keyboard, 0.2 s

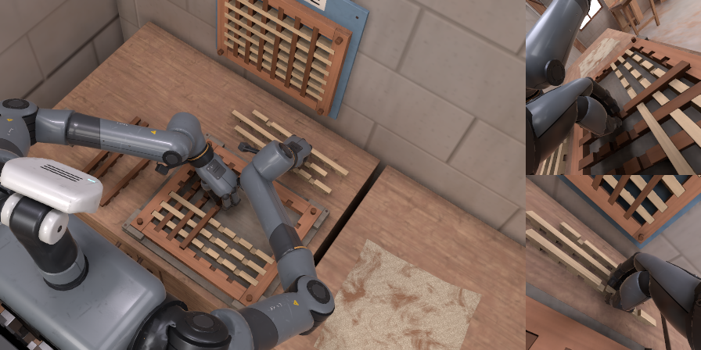R 162 1370 802, 4 100 5, 58 -6 81, 12, tips 17 34 123, 25 63 124, 6 61 124, -13 42 59. L -12 1355 678, 7 100 -1, -81 6 58, 7, tips 16 -35 123, 25 -59 124, 6 -59 124, -14 -43 56. Base. Camera 2264, 6 87 49, 100 -7 0

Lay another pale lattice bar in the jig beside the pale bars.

R> thumb 0 -3 0 middle 0 1 1 ring 0 -1 1 L> d1 r1 s1 i1 j1 x7 index 1 0 1 middle 0 0 -1
